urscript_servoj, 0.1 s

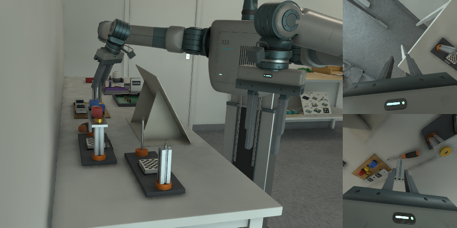R joints 99 78 -94 136 -102 111 -43, 413 -495 187, 6 -42 -90, 99 14 0, 29. L joints 92 40 -82 72 -91 99 38, 721 337 201, -1 0 -100, 9 -100 0, 44. Torso joints 695. Base. Camera 1401 563 427, -80 -55 -24, -57 82 5
servoj([1.7286, 1.3670, -1.6329, 2.3790, -1.7857, 1.9419, -0.7584]) # right
rq_move(197) # right
servoj([1.6118, 0.6947, -1.4378, 1.2577, -1.5857, 1.7325, 0.6546]) # left
rq_move(167) # left
set_torso([0.695])
set_base([0.000, 0.000, 0.0000])

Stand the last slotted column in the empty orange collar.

servoj([1.7591, 1.1962, -1.6053, 2.4374, -1.6902, 1.9558, -0.6894]) # right
rq_move(217) # right
set_base([0.000, 0.000, 0.0003])
